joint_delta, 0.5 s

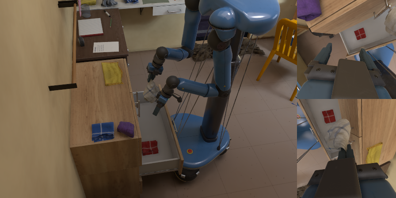R joints -39 -4 127 -13 -108 -56, 385 -27 922, 32 0 -95, 95 0 32, 6. L joints -4 -20 132 -2 -92 -31, 373 200 877, 34 1 -94, -54 -82 -20, 90. Torso joints 691. Base. Camera 643 1333 2124, -13 -70 -71, -98 17 1

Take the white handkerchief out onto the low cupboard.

R470583537438443478501 L500500501500499500500 B500500500
